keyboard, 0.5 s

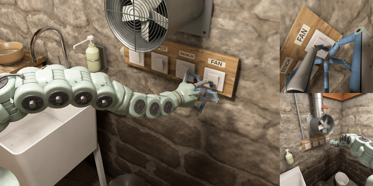R 266 593 911, 76 16 64, -32 93 15, 12, tips 0 5 189, 15 -5 133, 9 13 133, -9 13 133, -15 -5 133. Camera 1697, -2 56 83, 100 3 0

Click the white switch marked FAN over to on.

> a39 r3 s14 q1 z2 thumb 0 -1 0
